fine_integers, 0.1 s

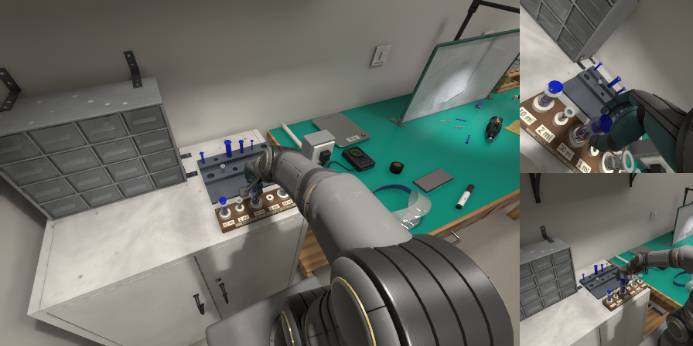R 414 -38 103, 5 -1 -100, 100 -1 5, 39, tips 12 13 104, 20 65 105, 5 64 105. Base. Head -24 46. Camera 13 126 602, 63 -28 -72, -41 -91 0
41419,-3826,10327,22079,21764,356,3866,1210,1333,10440,2030,6474,10493,501,6445,10486,0,0,0,-4202,8030

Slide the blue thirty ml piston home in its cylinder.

41359,-3777,11917,22073,21758,361,3864,1219,1308,10440,2027,6485,10490,497,6456,10482,-1,-3,1,-4197,8025
